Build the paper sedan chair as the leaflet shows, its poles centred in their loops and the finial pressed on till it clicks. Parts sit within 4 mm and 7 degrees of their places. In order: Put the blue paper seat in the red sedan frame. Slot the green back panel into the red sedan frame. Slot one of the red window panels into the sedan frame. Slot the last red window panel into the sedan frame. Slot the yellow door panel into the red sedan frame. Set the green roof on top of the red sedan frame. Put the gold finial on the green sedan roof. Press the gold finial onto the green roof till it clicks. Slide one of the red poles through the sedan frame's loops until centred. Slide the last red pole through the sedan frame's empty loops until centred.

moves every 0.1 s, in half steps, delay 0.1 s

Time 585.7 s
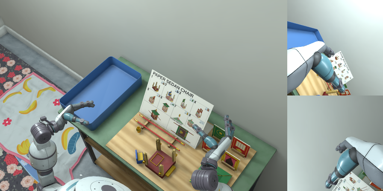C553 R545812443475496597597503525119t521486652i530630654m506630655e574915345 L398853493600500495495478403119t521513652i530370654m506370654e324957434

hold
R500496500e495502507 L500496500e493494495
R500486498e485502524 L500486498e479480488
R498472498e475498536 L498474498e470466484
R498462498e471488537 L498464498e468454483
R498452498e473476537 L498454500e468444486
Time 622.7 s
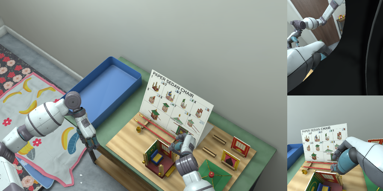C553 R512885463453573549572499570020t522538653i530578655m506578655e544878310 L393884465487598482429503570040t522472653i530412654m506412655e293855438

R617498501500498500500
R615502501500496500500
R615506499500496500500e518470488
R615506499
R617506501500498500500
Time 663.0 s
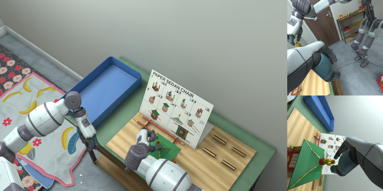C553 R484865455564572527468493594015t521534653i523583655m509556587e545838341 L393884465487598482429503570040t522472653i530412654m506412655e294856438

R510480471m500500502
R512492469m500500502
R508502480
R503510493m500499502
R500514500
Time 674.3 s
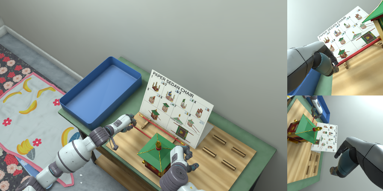C553 R522837416564572527468493594023t521527653i523588654m508555593e563824287 L448915509532587538441550437003t521453653i529429654m505430654e318909415

L507500494
hold
hold
hold
L505500497
L512498491500500502500
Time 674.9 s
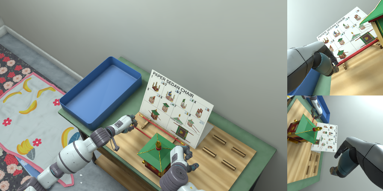C553 R522837416564572527468493594023t521527653i523588654m508555593e563824287 L449915508532587538441550437003t521453653i529429654m505430654e319910414

L521498483
L525498476e518510500
L534500470e523514495
L539498465
L545500462
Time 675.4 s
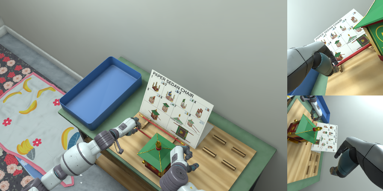C553 R522837416564572527468493594023t521527653i523588654m508555593e563824287 L455915503532587538440550437003t521453653i529429654m505430654e323912414

L546502459t500487496m501506498
L547500461
L541498464
L534500470
L529500475
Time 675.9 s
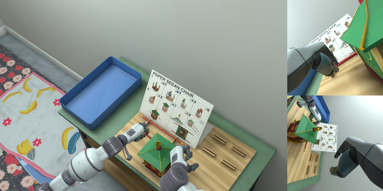C553 R523838416564572527468493594023t521527653i523588654m508555593e563824287 L466915493532587538440550437003t521453653i529430654m506430655e333918410

L521500483
L512500489
L505500495
hold
hold
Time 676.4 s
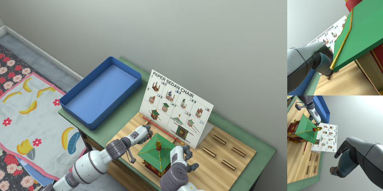C553 R522837416564572527468493594023t521527653i523588654m508555593e563824287 L470915489532587538440550437003t521453653i529430654m506430655e338920408

hold
Lt500493498i500504499m500503499
Lt499500500i500501500m500501500
Lt500501500i500499500m500499500
hold
Lt500500499i500499500m500499500
Lt500501500i500499500m500498500
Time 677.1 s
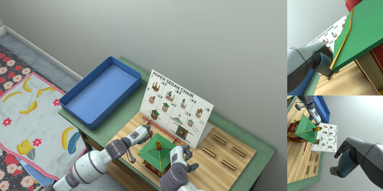C553 R522837416564572527468493594023t521527653i523588654m508555593e563824287 L470915489532587538440550437006t521455654i529428655m506429655e338920408

Lt500504500i500496500m500495500
Lm500496500
Lt500503500i500498500m500498500
hold
L495488495t500503500i500498500m500499500
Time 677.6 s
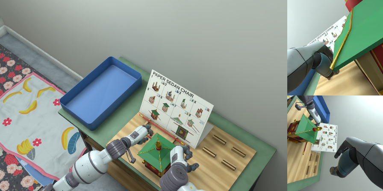C553 R522837416564572527468493594023t521527653i523588654m508555593e563824287 L470915489532587538440550437014t521459654i529424655m506424655e338920408

L487466487t500503500m500497500
L479456507i500498500
L474470551498498498500
L475494590
L480516605e491466543
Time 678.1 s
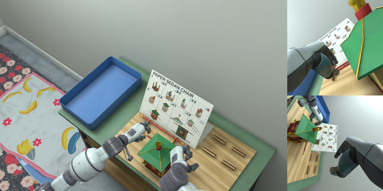C553 R522837415564572527468493594023t521527653i523588654m508555593e563824287 L467908492532587538441550437020t521462654i530422655m506422655e336917412

L485526608500500498500e497468542
L488532605499498496500e506472536
L489536599e513478530
L493540588
L497542568500500498500
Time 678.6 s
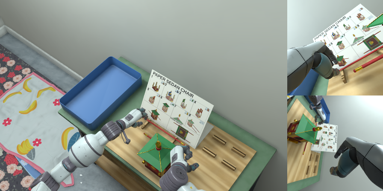C553 R522837416564572527468493594023t521527653i523588654m508555593e563824287 L463914519533587537442550435020t521462654i530422655m506421655e336909422

L502540547
L502530526
L502518508
hold
hold
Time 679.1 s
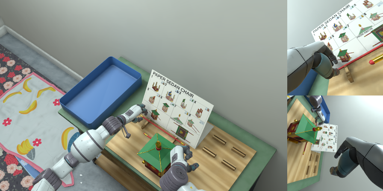C553 R522838416564572527468493594023t521527653i523588654m508555593e563824287 L462923530533587537443550435020t521462654i530422655m506421655e339908424

L500500500
L500506502
L503516503500498502500
L503524503t500495500i500504500m500505500
L505522503t500493500i500505500m500506500
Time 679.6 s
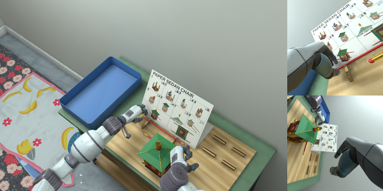C553 R522837416564572527468493594023t521527653i523588654m508555593e563824287 L462924530533587537443550435020t521462654i530422655m506421655e339908424

L501514504t500493500i500506500m500506500
Lt500494500i500506500m500506500
Lt500494500i500506500m500506500
L500500500t500498499i500502499m500502499
Lt501493497i500504498m500502498
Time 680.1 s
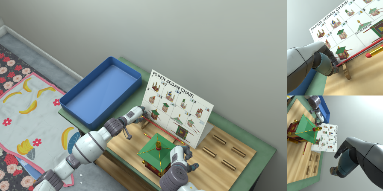C553 R522837416564572527468493594023t521527653i523588654m508555593e563824287 L463927530532587538443550435005t521455654i530429655m506430656e341909423

Lt501487495i500507497m500503497
Lt502484495i500509497m500505498
L498486500
L498458500m500506498
L477436509
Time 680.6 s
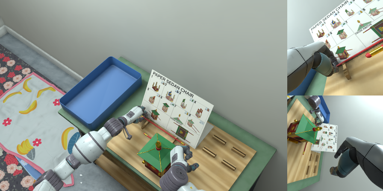C553 R522838416564572527468493594023t521527653i523588654m508555593e563824287 L463927530532587538443549434003t521453653i530430655m506429655e341909423

L445434518t501486495
L412444528500500498500
L397458533
L392468530
L391472524498502498500
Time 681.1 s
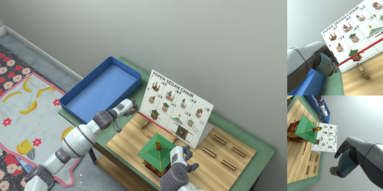C553 R522837416564572527468493594023t521527653i523588654m508555593e563824287 L448913535533587538443550434003t521453653i530430655m505430655e327901428

L391470507
L391472487
L399470461e389450469
L409472440498500498500e391452458
L424474423e399458449
